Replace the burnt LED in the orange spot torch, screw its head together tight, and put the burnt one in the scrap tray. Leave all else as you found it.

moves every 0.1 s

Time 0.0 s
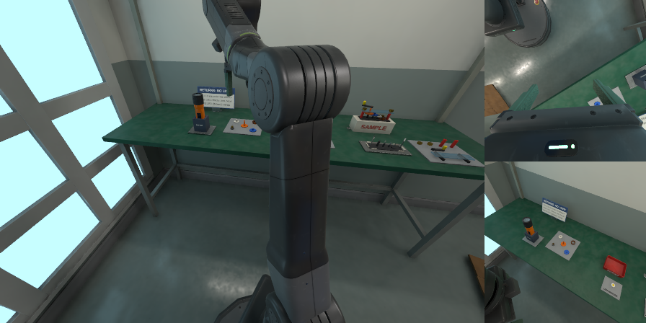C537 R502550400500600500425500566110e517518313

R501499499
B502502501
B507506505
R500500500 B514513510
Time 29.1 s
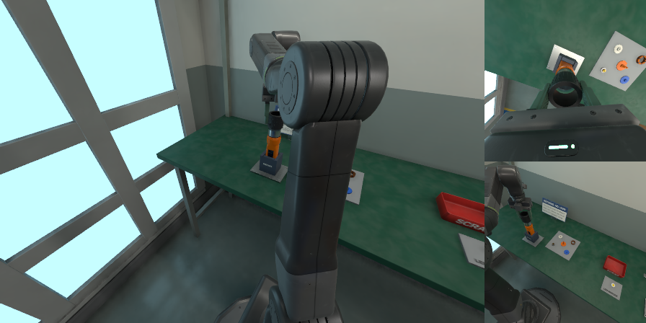C537 R530572403500600500600500492056e526516311

R501492499
hold
hold
R500499499
R499498500
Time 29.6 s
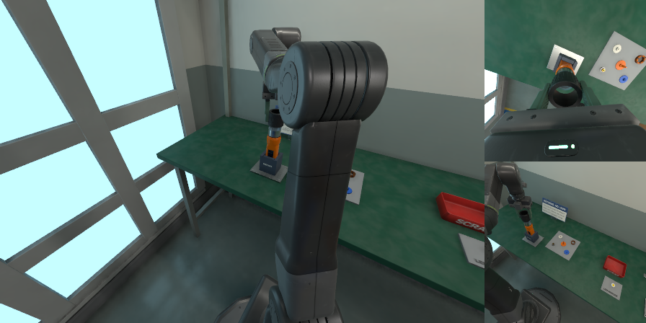C537 R530570403500600500600500492056e526516311

R495493504500499500500
R490489512
R480493524500499500500
R471500534
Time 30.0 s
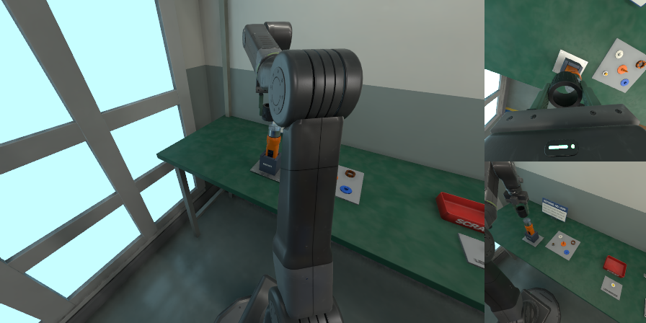C537 R523567412500600500600500494056e523519318

R468511538500499500500
R470521537
R474532531501498501500
R478540525
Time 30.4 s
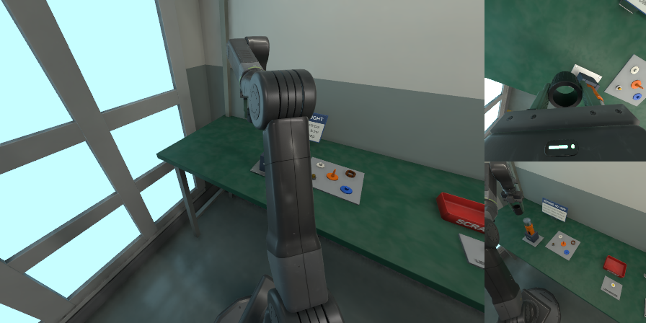C537 R511579427500600500600500496056e517528334

R484545519
R488550514500499500500
R491552509
R494552506501499500500
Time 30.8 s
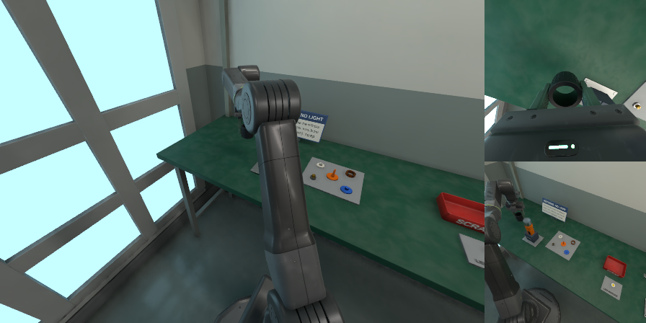C537 R506602433500600499600500497056e513534341

R497551503501498500500
R498548501
R499538500500499500500
R500526499
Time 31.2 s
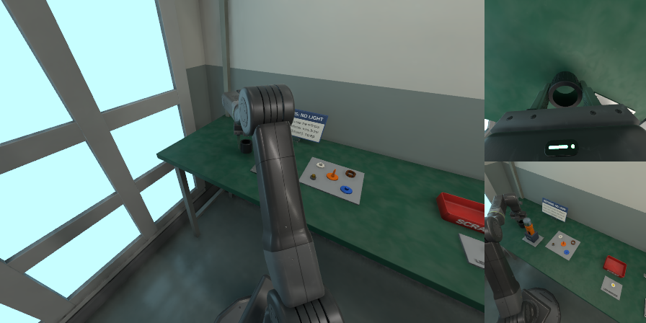C537 R505621434500600500600500499056e512537345

R501516499500499500500
R501509499500499500516
R501504499
hold
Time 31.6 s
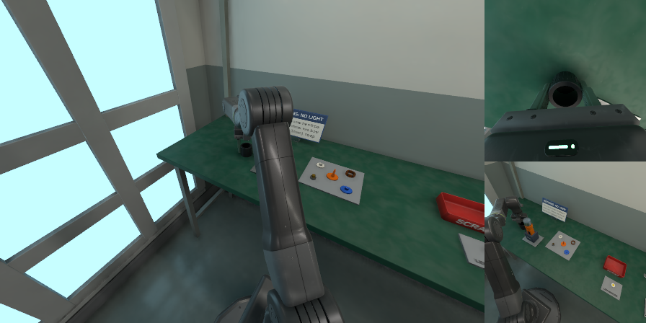C537 R505625434500600500600500500056e512539346

hold
hold
hold
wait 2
R500489499
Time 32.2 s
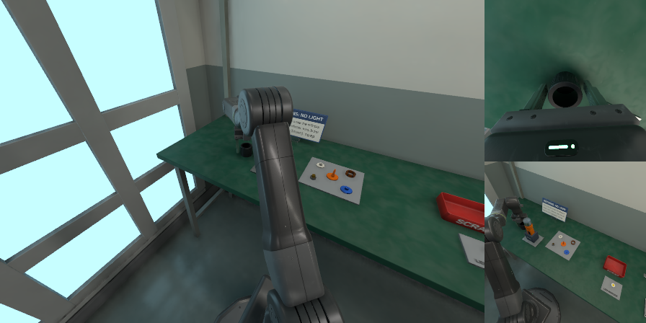C537 R505625434500600499600500500072e512539346

R500477499
R500464498501501500500
R501456498501502500494
R502451497
